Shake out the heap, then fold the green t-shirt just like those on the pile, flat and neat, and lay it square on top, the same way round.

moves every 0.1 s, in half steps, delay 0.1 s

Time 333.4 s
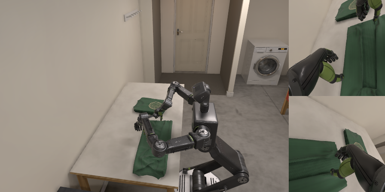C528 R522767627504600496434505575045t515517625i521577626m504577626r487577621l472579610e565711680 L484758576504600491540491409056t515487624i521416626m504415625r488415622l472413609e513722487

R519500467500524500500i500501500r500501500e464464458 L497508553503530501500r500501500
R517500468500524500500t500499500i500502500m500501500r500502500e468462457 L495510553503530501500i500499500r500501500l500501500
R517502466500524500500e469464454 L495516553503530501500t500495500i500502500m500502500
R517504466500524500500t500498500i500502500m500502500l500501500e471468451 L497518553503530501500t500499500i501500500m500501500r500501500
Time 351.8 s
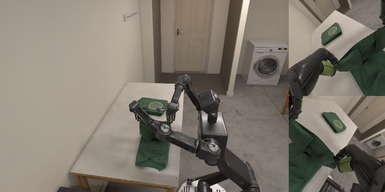C528 R538732566500600493499507600000t515549620i519560626m504557624r487553622l472555610e573662606 L483732576499600494478494403000t515449619i518440626m504445623r488447622l473444609e523703503

hold
hold
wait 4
B498507500
B493520501
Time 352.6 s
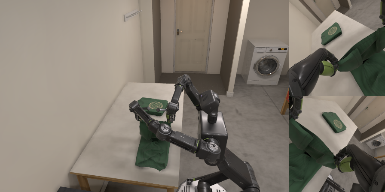C528 R538732567500600493499507600000t515549620i519560626m504557624r487553622l472555610e573662606 L483732576499600494478493403000t515449619i518440626m504445623r488447622l473444609e523703503

B489531502
B489533502
B492524501
hold
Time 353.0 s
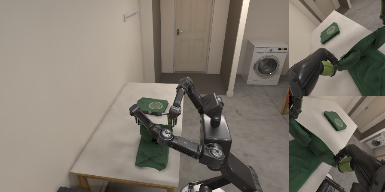C528 R539732551500600494498506600000t515549620i519560626m504557624r487553622l472555610e574662594 L484731561499600494478494403000t515449619i518440626m504445623r488447622l473444609e524703490

hold
hold
hold
hold
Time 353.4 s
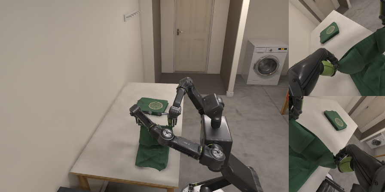C528 R539733554500600492499508600000t515550620i519560626m504557624r487553622l472555610e575662593 L485732564499600493478493403000t515449619i518440626m504445623r488447622l473444609e525703490

hold
hold
hold
hold
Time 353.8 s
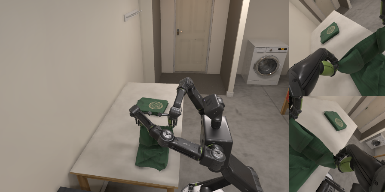C528 R539732552500600493498507600000t515549620i519560626m504557624r487553622l472555610e575662592 L485731561499600494478494403000t515449619i518440626m504445623r488447622l473444609e524703489

hold
hold
hold
hold
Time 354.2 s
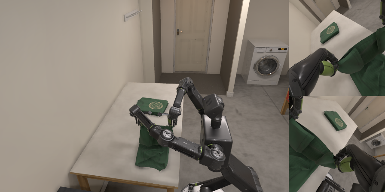C528 R539732552500600493498507600000t515549620i519560626m504557624r487553622l472555610e575662592 L485732562499600494478493403000t515449619i518440626m504445623r488447622l473444609e524703489

hold
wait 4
R499504496 L499502496
R495510493 L496510495
R490516491502498499500 L491518493
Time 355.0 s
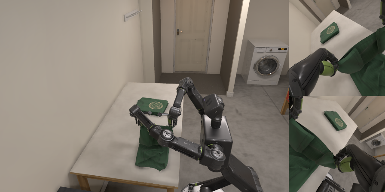C528 R539733552500600493498507600000t515549620i519560626m504557624r487553622l472555610e575662592 L484732562499600494478493403000t515449619i518440626m504445623r488447622l473444609e524703489

R487522488 L485522489502498499500
R485528484501498502500 L484528487
R484530480501496502500 L485530484501498502500
R486530480 L486532482501498502500
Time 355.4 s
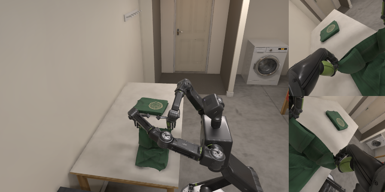C528 R536738550500600494497506600000t515549620i519560626m504557624r487553622l472555610e570664589 L481737560499600494479494402000t515449619i518440626m504445623r488447622l473444609e523707488

R488530479 L488530479502498499500
R489530478503498501500 L489528478502498499500
R491528476 L491528478502498499500
R494528472 L494528474502498499500
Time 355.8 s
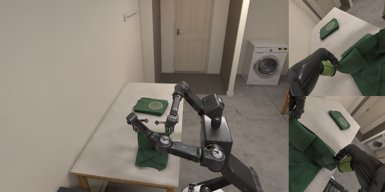C528 R533745546500600495495505600000t515549620i519560626m504557624r487553622l472555610e565667584 L478744556499600495480495402000t515449619i518440626m504445623r488447622l473444609e520711482

R495526470e482510464 L496528472502498499500
R495526470503498501500e481512462 L497526469503498501500
R496526467e473526470 L498526467503498501500
R496526467e464538480 L497526465502498499500
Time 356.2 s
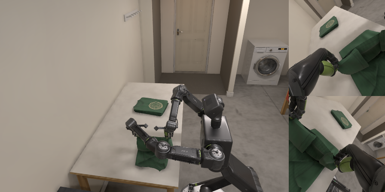C528 R531751539500600496494504600000t515549620i519560626m504557624r487553622l472555610e561670576 L476751550499600497482497402000t515449619i518440626m504445623r488447622l473444609e518716474

R497526469502498499500e463544482 L496528467502498499500
R497528471e463546482 L497526471502498499500e498512467
R497528471e466546483 L497528471
R497528471501500502500e468548483 L497526471
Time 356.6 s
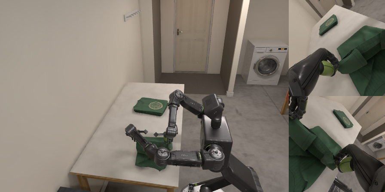C528 R529758532501600498493502600000t515549620i519560626m504557624r487553622l472555610e553679572 L475757543500600498483498401000t515449619i518440626m504445623r488447622l473444609e517720465

R498530473e470550484 L498530473
R498530473e472552483 L499530475
R497530475500498500500e475552484 L497530475502498499500
R499530475e476554483 L497530475
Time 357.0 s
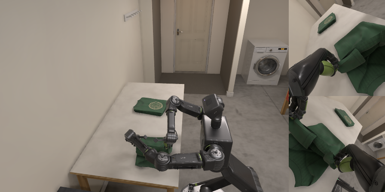C528 R528764526500600499494501600000t515549620i519560626m504557624r487553622l472555610e546689568 L474764537500600498484498401000t515449619i518440626m504445623r488447622l473444609e517723459

R499530475e478554483 L499530475
R499530475501498502500e482554481 L499530475
R498530477e485554482 L500530477
R498528479e487552484 L500528478
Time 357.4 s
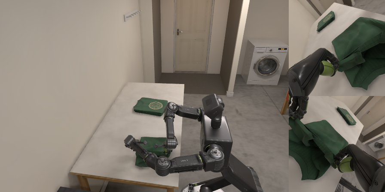C528 R527772520500600499492501600000t515549620i519560626m504557624r487553622l472555610e542701564 L473771531500600499484499401000t515449619i518440626m504445623r488447622l473444609e517727454

R500524483e489548489 L500522483503500501500
R501518487e492542490 L501518487
R501512491e495528493 L501510491
L503504497
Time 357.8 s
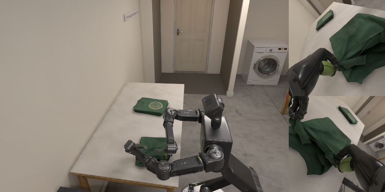C528 R527777516500600500492500600000t515549620i519560626m504557624r487553622l472555610e539711561 L472777527500600500484500401000t515449619i518440626m504445623r488447622l473444609e518731450

hold
hold
hold
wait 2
L501498504
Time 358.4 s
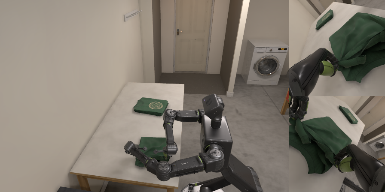C528 R527778515500600500492500600000t515549620i519560626m504557624r487553622l472555610e539713561 L472778526500600500484500401000t515449619i518440626m504445623r488447622l473444609e518731449

R501498504
hold
hold
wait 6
R503500497 L502498499
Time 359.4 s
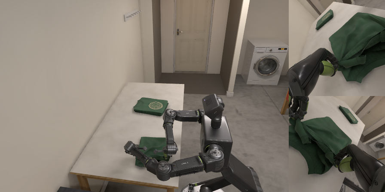C528 R527778516500600500492500600000t515549620i519560626m504557624r487553622l472555610e539713561 L472778526500600500484500401000t515449619i518440626m504445623r488447622l473444609e518731450

R502502495 L500500496
R501504491500498500500 L501502491
R499504487 L499504487
R501506485e500514489 L497506486
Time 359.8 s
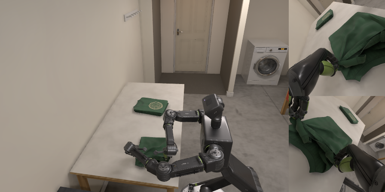C528 R526779514500600500491500600000t515549620i519560626m504557624r487553622l472555610e539713560 L472779525500600500484500401000t515449619i518440626m504445623r488447622l473444609e518732449

R501508485498498501500e498524490 L497508486
R499512487e499522492 L499510485497500499500
R499512487500498500500e500522489 L499512487
R500510489500498500500 L500510489
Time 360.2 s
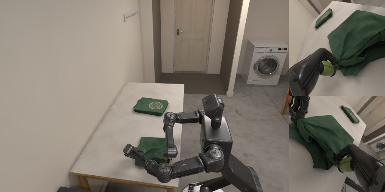C528 R526782511500600499490501599000t515549620i519560626m504557624r487553622l472555610e539717557 L471781521500600499484500401000t515449619i518440626m504445623r488447622l473444609e518733447

R501510491 L501510491
R502508493498498501500 L502508493
R500506496 L501504497
R502502499500498500500 L502500499
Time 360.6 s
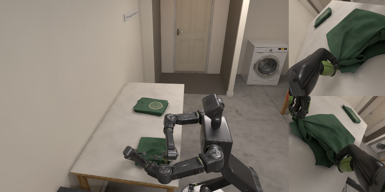C528 R525784508500600499488501599000t515549620i519560626m504557624r487553622l472555610e539720555 L470783519500600499484499401000t515449619i518440626m504445623r488447622l473444609e519734446

hold
hold
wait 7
R502496499t504520489i500480492m500492497 L502496499t504482490m500505498
R501496497t502508496i501487495m500497498r500504500l500504500 L501496497t502494497i502513495m500501499r500496500l500497500
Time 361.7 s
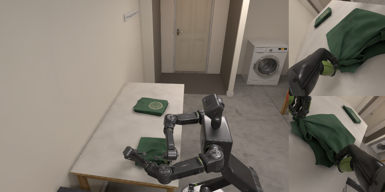C528 R525784508500600499488501599000t515549620i519560626m504557624r487553622l472555610e539720554 L470784519500600499484499401000t515449619i518440626m504445623r488447622l473444609e519734446

R501496497t501491502i501497498m500503500r500508500l501506500 L501496497t501511504i502502499m500495501r500492500l500493500
R501496497t500482505i501502500m500506501r500508500l500507500 L501496497t500520506i502497500m500492502r500492500l500491500
R501496497t500477505i500506500m500509501r500509500l499510500 L501494497t499526506i500493500m500490502r500491500l500492500
R501496497t500483503m500506501l500507500 L501494497i500494500m500494501r500495500l500495500
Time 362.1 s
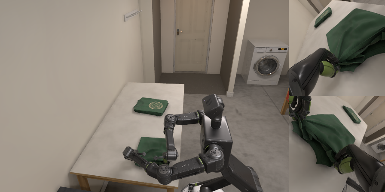C528 R525784507500600499488501599008t515538623i521560625m504561625r487561622l473561610e540720554 L470783518500600499484499401008t515462623i521439625m504439625r488439622l473437609e519734446

R501496497t500490500i500507500m500506500r500507500l500508500 L503496497t500510500i500493500m500494500r500493500l500493500
R501496497t500497500m500503500 L503496497t500503500i500497500m500497500r500496500l500495500
R503494497t500497500i500505500m500505500r500506500l500506500 L501496497t500503500i500495500m500495500r500494500l500494500
R503494497 L501494497l500496500
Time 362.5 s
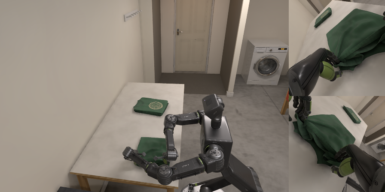C528 R525783507500600499488501599029t515525625i521568625m504569625r487569622l472571610e540719553 L470783517500600499484499401028t515475625i521432625m504432625r488432622l472429609e519734445

hold
hold
L503498501
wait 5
R501492502t500499500 L503492501t500501500
R501486502t500498500i500501500m500501500r500501500l500501500 L502484499t500502500i500499500m500499500r500499500l500499500
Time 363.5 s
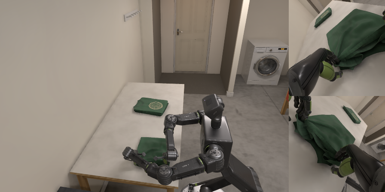C528 R525783506500600499488501599034t515523625i521571625m504572625r487572622l472574610e540719552 L470782517500600499484499401033t515477625i521429625m504429625r488428622l472426609e519734445

R503478501497500499500 L500476500501502502500
R503472501496498500500t500498500i500502500m500502500r500502500l500502500 L501472502499502503500t500502500i500498500m500498500r500498500l500498500
R501468502 L503468501
R501466504498498501500t500498500i500502500m500502500r500502500l500502500 L503464503498500501500t500502500i500498500m500498500r500498500l500498500
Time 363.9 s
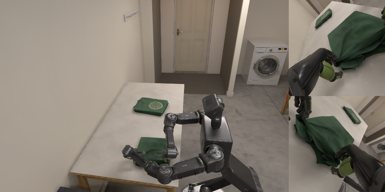C528 R525778506501600497487503599037t515521625i521573626m504573626r487573622l472575610e540717553 L469778517499600499483499401037t515479625i521427625m504427625r488427622l472425609e519732445

R502464510497498499500 L505466509
R500466517497498499500l500502500 L508468516498500501500t500502500i500498500m500498500r500498500l500498500
R500472522i500501500r500501500 L509472522i500499500l500499500
R500476523498498501500t500499500m500501500 L509478524498500501500i500499500l500499500
